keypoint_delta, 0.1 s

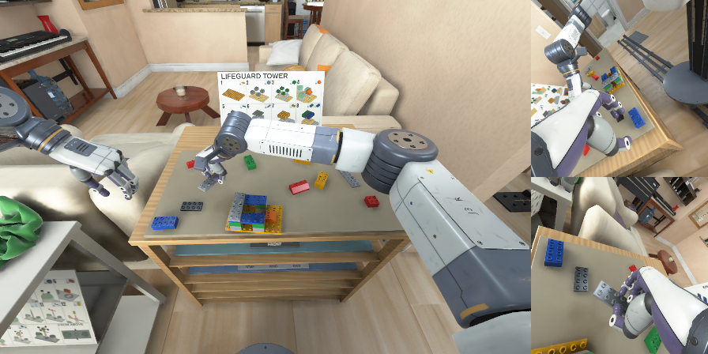R -160 437 428, 0 100 1, -84 0 54, 7, tips 18 31 107, 18 62 108, 6 44 68, -10 41 60, -22 41 54. L -352 357 307, 0 100 0, -100 0 0, 43, tips 15 -18 124, 24 -76 126, 7 -76 125, -10 -40 66, -21 -40 59. Base. Head 0 45. Camera 521, 0 71 71, 100 0 0

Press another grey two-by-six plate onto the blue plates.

R551497462498500505501500491t500502499i500496498m500500500r500499501l500500500 L500501500504499500495500500t500501500i501500500m500500500r500500499l500500500 B500500500
